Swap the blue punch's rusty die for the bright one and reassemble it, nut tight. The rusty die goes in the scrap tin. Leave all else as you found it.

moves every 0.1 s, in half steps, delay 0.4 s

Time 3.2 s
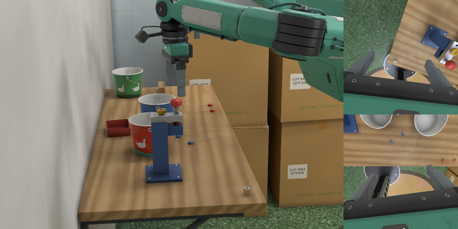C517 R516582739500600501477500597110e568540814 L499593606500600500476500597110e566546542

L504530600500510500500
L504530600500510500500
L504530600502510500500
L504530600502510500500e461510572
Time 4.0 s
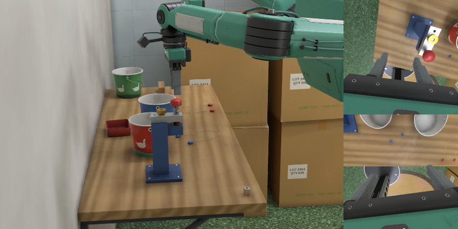C517 R515582739500600501477500597110e568539814 L499604640501600500489500599056e551551563

L504506522
hold
hold
L502498498
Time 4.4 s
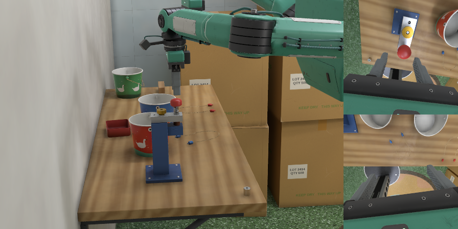C517 R515582739500600500477500597110e568539814 L499609657500600500494500600056e546553576

hold
hold
L504496498
hold
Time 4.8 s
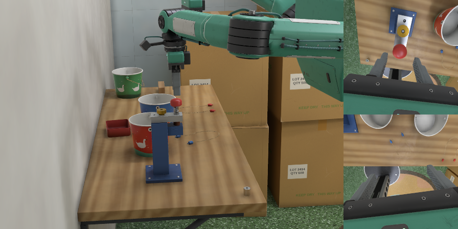C517 R516582738500600501477500597110e568539814 L499609658500600500495500600056e545553577

hold
L504498498
hold
hold
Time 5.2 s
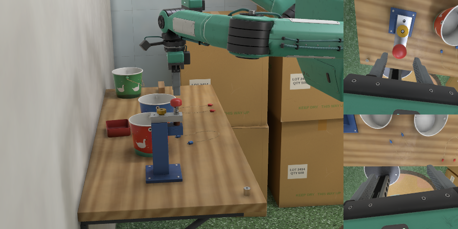C517 R515582739500600500477500597110e568539814 L499609658500600500495500600056e545553577

L502514496
L499530492
L501538494
L502536496
L504526498
L504512500
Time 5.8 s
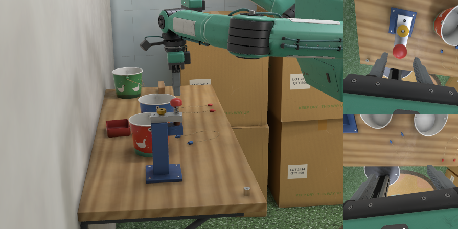C517 R516582739500600500477500597110e568539814 L499610658500600500495500600056e545553577

hold
hold
L502498498500500502460
L502498498500500502460
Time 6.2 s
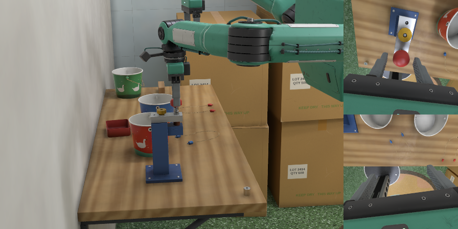C517 R515582739500600500477500597110e568539814 L499618657500600500495500600056e545558576

L502498498500500500460
L502498498500500500490
L502498498500500500490
L504498498500500500490
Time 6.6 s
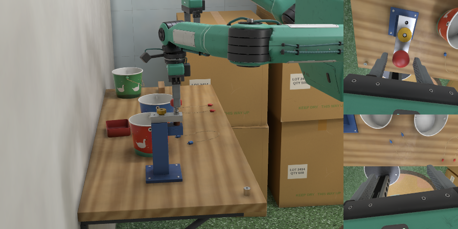C517 R516582739500600500477500597110e568539814 L499618657500600500495500600050e545558576

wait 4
R499502488500524500460 L504490498
R495506474500550500460 L504482498
R488514457500580502460 L502472498
R482522439500602502461 L502466498
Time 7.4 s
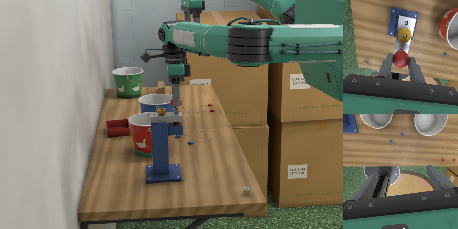C517 R515582739500600500477500597110e568539814 L499618657500600500495500600034e545558576

R479526428498612500500 L504462498
R476528424498614500500 L503464494
R474528424498616500500e438478444 L510468475
R477528426500616500500e438482440 L516474456
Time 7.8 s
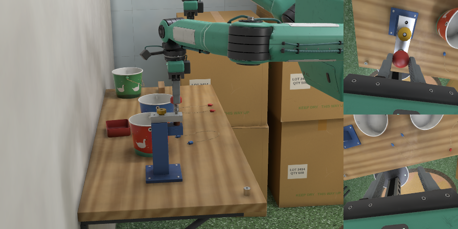C517 R513585732500600501520499598054e562534809 L499614657500600500495500600034e545555576

R476528424500614500500e443472433 L520484440
R476528422498614502500e449466427 L522492434
R476528424498616502500e452468424 L521496432
R477528426498614502500e447492429 L521496432
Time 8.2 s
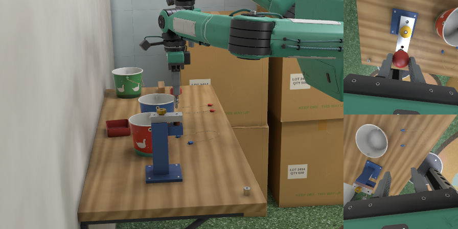C517 R509590719500600500580500559043e553529800 L499608655500600500495500600034e546553574

R475528426498614500500e447500427 L521498432
R475530426498614500500 L520500434
R476528424500616500500 L522500434
R478526424500616502500 L521500432e535500448
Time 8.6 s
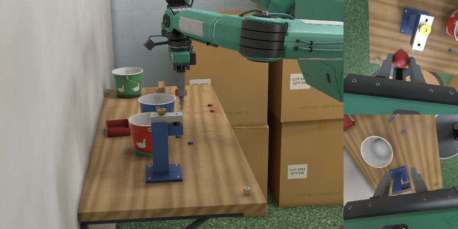C517 R502598701500600501595500469043e539522782 L504606640500600500495500600034e553552559

R478528424500614502500e460506420 L521500432e537498450
R477528426498614502500 L522500434
R475530428498614500500 L520502436
R475528428498614500500e471510414 L520500436
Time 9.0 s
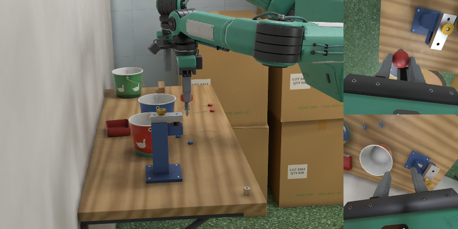C517 R497604687501600500550500413043e532520769 L507607628500600500495500600034e559552550

R477528430498616500500e472520420 L518500442
R479524434498612500500e478516424 L516500456
R485518451500592500500 L510500477
R491512471500566502500
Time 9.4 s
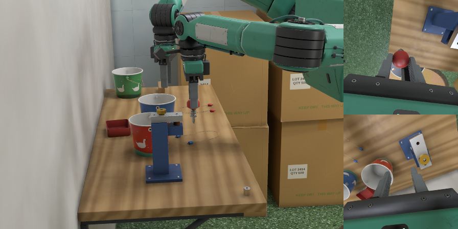C517 R491611669500600500460501409043e524521747 L511607612500600500495500600034e570553536

R497504490498536502500 L502498502
hold
hold
hold
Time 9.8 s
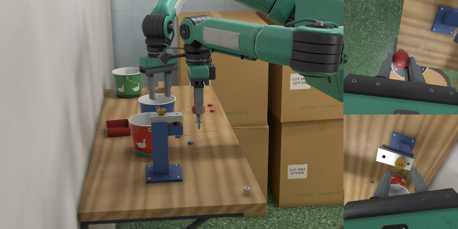C517 R487616657500600501409501459043e522522734 L514608603500600500495500600034e574553532

R502498500
hold
R504498500
R504496502 L502498504
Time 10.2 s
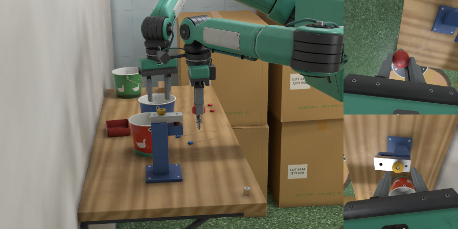C517 R487617656500600500405500469043e522521734 L514608604500600500495500600034e574553532

R504496502
hold
hold
hold
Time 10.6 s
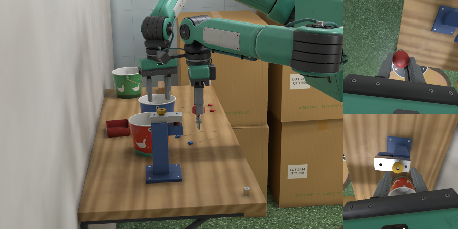C517 R487617656500600500405500468043e522521734 L514608603500600500495500600034e574553532

R507522505
R511544511502502500500
R509548509
R504538504500500500500
R502526502
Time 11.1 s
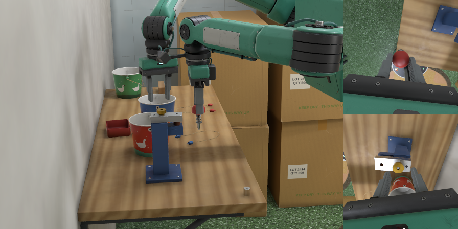C517 R487617656500600500405499468043e522522734 L514608604500600500495500600034e574553532

R502512502
hold
R502498502
R502498502500500500460
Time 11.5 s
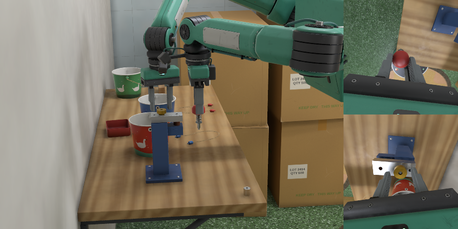C517 R488625657500600501405500469043e520525733 L514608604500600500495500600034e574553532

R502498502500500500460
R502498502500500500464
hold
hold
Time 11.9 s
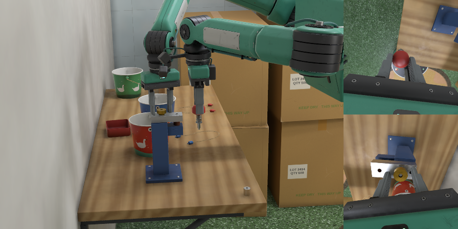C517 R489627657500600501405500469035e520526733 L514608604500600500495500600034e574553532

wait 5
R502498502500454500500e488534519
R502498504500410500500
R502498504500390500500
R502498504500388500500
R502498504500386500500
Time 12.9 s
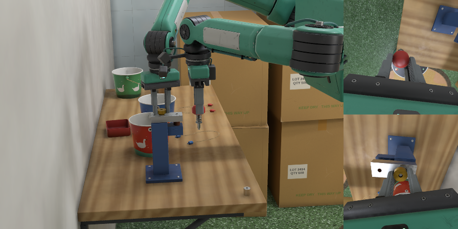C517 R489627657500600501405500469028e520526733 L514608604500600500495500600034e574553532

R502498504500386500500
R503498506500388500500
R505498506502388500500
R505498508502386500500e494522505
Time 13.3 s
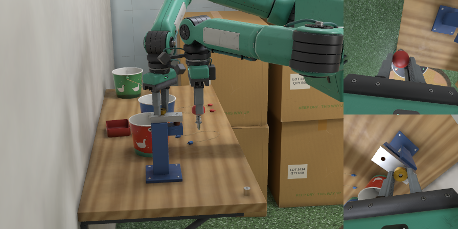C517 R488627657500600500449500414028e517533738 L514608604500600500495500600034e574553532

R503498508502386500500e496518504
R503498508502388500500e496520504
R503498508502388500500e497520506 L502496504
R503498510502388500500e497518506
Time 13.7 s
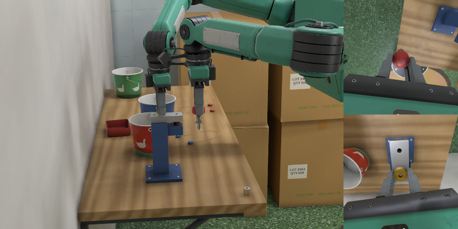C517 R488627657500600500539500408028e516540741 L514608603500600500495500600034e574553532

R503498510502386502500e496518504
R501498510502386502500e496518504
R501498510502388500500e496520502
R501498510502388500500e498514502
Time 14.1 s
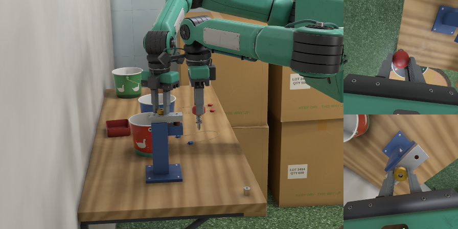C517 R488627656500600500590500456028e515542742 L514608603500600500495500600034e574553532

R499498510502386502500
R499498510502386502500
R499498510502388502500
R499498510502388502500e498510500
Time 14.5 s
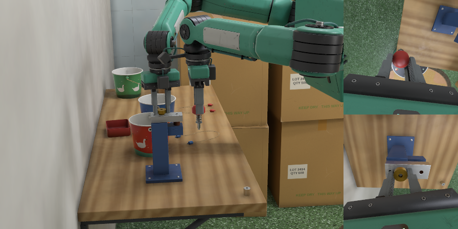C517 R489627656500600500589500545028e514546743 L514608603500600500495500600034e574553532

R499498508500388502500e498510500
R499498508500388502500e498512500
R499498508500388502500e498514502
R499498508502386500500e498514500
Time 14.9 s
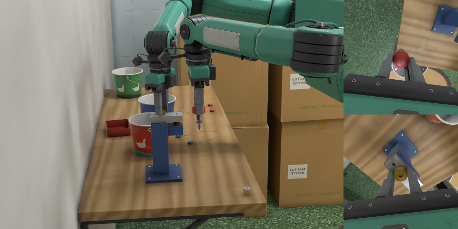C517 R489627656500600500536500593028e514549744 L514608603500600500495500600034e574553532

R499498508502394500500e498510496
R499500506500434502500
R499500506500474502500
hold
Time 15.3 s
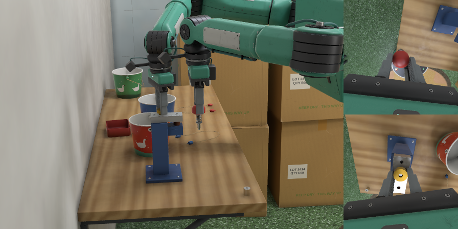C517 R489627657500600500457500590028e514551745 L514608604500600500495500600034e574553533

hold
R499500506502502500510
hold
hold
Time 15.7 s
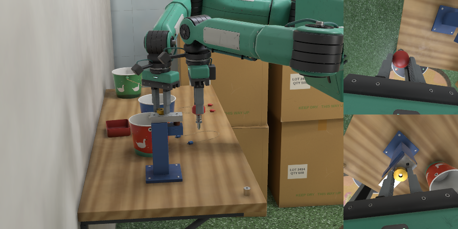C517 R489627657500600500418500558028e514552745 L514608604500600500495500600034e574553532

R504498502500500502500
R504496500500506502500
R502496500500544500500
R502498502500586500500
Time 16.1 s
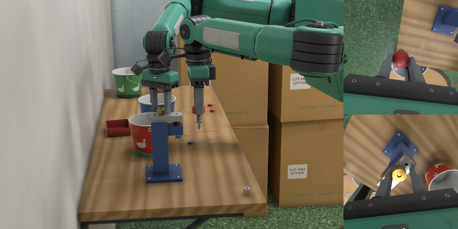C517 R488627657501600500419500558038e514552745 L514608604500600500495500600034e574553533

R502500502498606500500
R502498502498608500500e502488496
R502498502500610500500
R502496500500610500500
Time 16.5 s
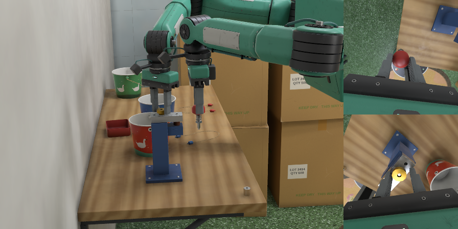C517 R488627657500600501433500574038e514552745 L514608604500600500495500600034e574553532

R502498500500610500500
R502498502500610500500
R502498502500610500500e501486494
R502498500500610502500
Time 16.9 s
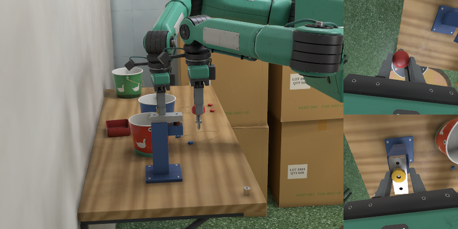C517 R488627658500600500497500600038e514549745 L514608604500600500495500600034e574554532

R502498500500610502500
R504498500498610500500
R502498502498610500500
R502498502500610500500e501486490
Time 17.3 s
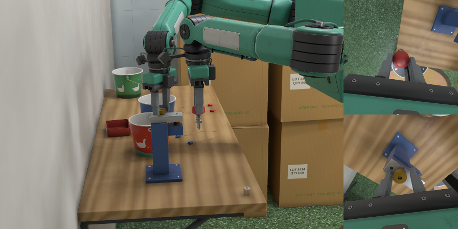C517 R488627658501600500570499572038e514547744 L514608604500600500495500600034e574553532

R502498502500610500500
R502496500500610500500
R502498502500610500500
R502498502500608502500e503482488
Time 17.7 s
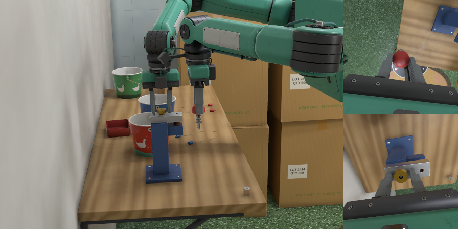C517 R488627657500600500600500499038e515545743 L514608604500600500495500600034e574553532

R502498502500610502500
R502498500498610500500
R502498500498610500500e503484486
R502498500500610500500
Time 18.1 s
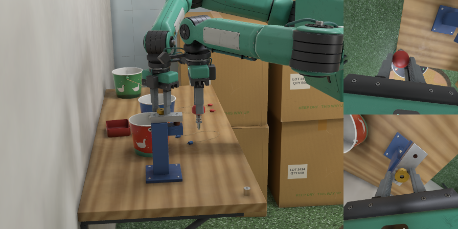C517 R488627657500600500561500421038e515540742 L514608604500600500495500600034e574553532

R502496502500610500500
R502498502500608500500
R502498502500608500500e506478481
R502498500500602500500
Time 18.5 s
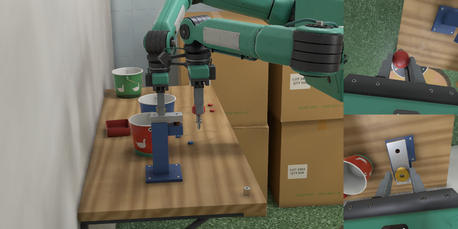C517 R488627657500600500485500401038e516536739 L514608604500600500495500600034e574553532

R502496500500566500500
hold
R502500502500504500500
R502500502500500500462
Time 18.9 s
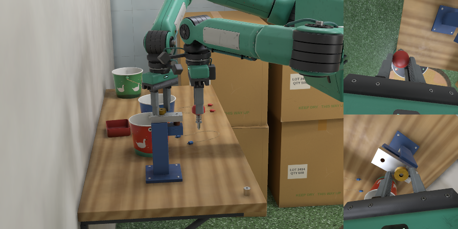C517 R488627658500600501425500434038e517532737 L514608604500600500495500600034e574553532

hold
hold
R502498502
R502498502498492500500
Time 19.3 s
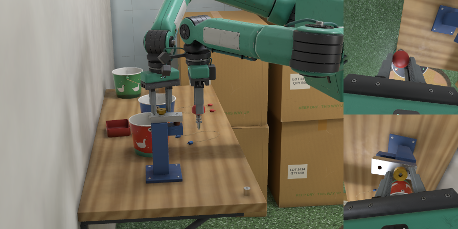C517 R488627657500600501409500459038e518530736 L514608604500600500495500600034e574553532

R502498502500456500500
R502498502500416500500
R502498502500394500500
R504498504500390500500
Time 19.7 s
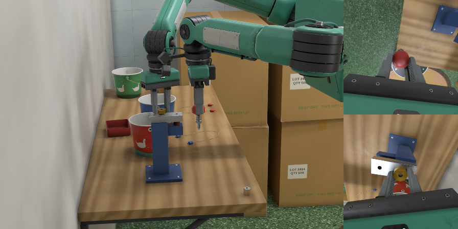C517 R488627657500600501409501459028e518530736 L514608604500600500495500600034e574553532

R504498504500390500500e493524507
R504498504500390500500
R505498506500390500500
R505498506500390500500
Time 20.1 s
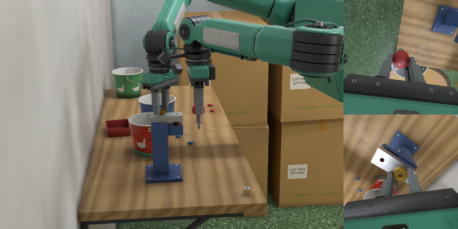C517 R488627657500600500441500419028e517534738 L514608604500600500495500600034e574553532

R505498508502390500500e497518506
R505498508502390500500e496518502
R505498510502390500500e497518506
R505498510502390500500e497518506
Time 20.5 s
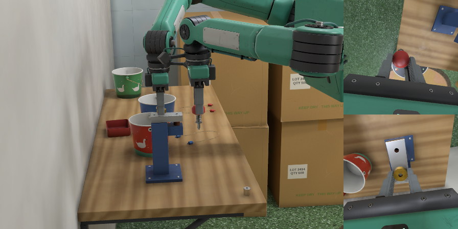C517 R488627657500600500518500402028e516538740 L514608603500600500495500600034e574553532

R503498510502390500500e496518502
R503498512502392500500
R501498512502390500500
R501498512502390502500
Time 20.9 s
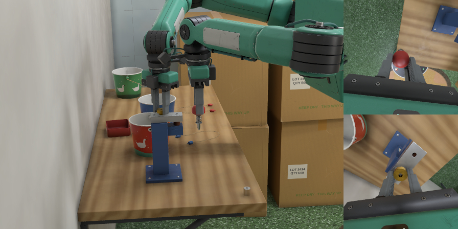C517 R488627656500600500583500444028e515542742 L514608603500600500495500600034e574553532

R501498512502392502500e498512502
R499498512502392502500e498510498
R499498510502390502500e498510498
R499498510502390502500
